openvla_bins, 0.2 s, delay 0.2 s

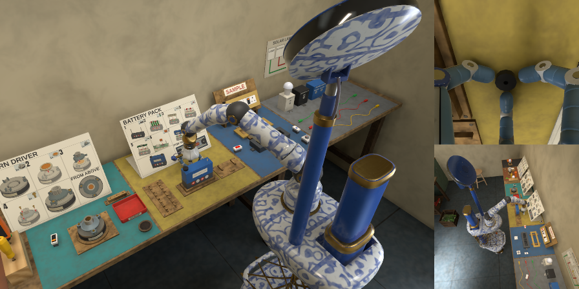R -133 125 1667, -2 78 62, -9 -62 78, 33, tips 0 -25 133, 22 12 133, -21 12 133. Base. Camera 1138, 0 -78 -62

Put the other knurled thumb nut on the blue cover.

128 128 128 128 128 128 43 128 132 128 124 127 128 132 126 128 128 128 128
